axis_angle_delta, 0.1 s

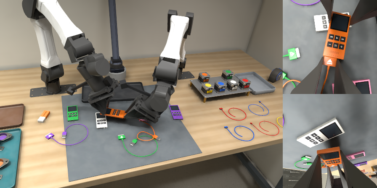R 310 -116 51, 23 48 -84, -90 44 1, 39. L 354 -37 49, -21 -47 -86, -91 42 -1, 25. Camera 1041 -236 642, -77 28 -57, 30 95 6

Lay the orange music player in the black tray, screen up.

right position: 0.0 0.0 0.0; rotation: 0.91 0.25 -0.32 0.3; gripper: 2.9
left position: 0.0 0.0 0.0; rotation: 0.92 0.40 0.05 0.2; gripper: 1.5
